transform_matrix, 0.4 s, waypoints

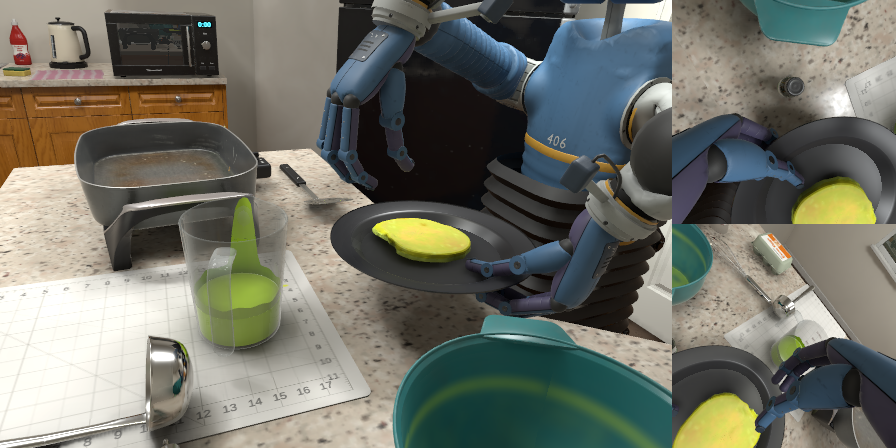R 768 368 199, -27 -3 -96, 96 10 -27, 40, tips 15 14 144, 23 69 142, 6 69 142, -11 70 138. L 677 452 92, 36 -84 -41, 4 -43 90, 4, tips 14 -36 145, 23 -56 143, 6 -54 143, -10 -54 138. Camera 1023 836 371, -35 -84 -42, -93 36 4
right matrix: -0.103 0.956 -0.273 0.768 0.995 0.099 -0.028 0.368 0.001 -0.275 -0.962 0.199; gripper: 0.040; thumb: 0.015 0.014 0.144; index: 0.023 0.069 0.142; middle: 0.006 0.069 0.142; ring: -0.011 0.070 0.138
left matrix: 0.932 0.035 0.361 0.677 0.340 -0.428 -0.837 0.452 0.125 0.903 -0.411 0.092; gripper: 0.004; thumb: 0.014 -0.036 0.145; index: 0.023 -0.056 0.143; middle: 0.006 -0.054 0.143; ring: -0.010 -0.054 0.138

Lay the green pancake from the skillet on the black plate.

right matrix: -0.091 0.961 -0.263 0.773 0.996 0.088 -0.023 0.312 0.001 -0.264 -0.965 0.204; index: 0.023 0.068 0.142; ring: -0.011 0.069 0.138
left matrix: 0.934 0.047 0.355 0.678 0.336 -0.462 -0.821 0.448 0.125 0.885 -0.447 0.083; gripper: 0.000; thumb: 0.015 -0.052 0.142; index: 0.020 -0.040 0.136; middle: 0.005 -0.048 0.141; ring: -0.010 -0.048 0.135
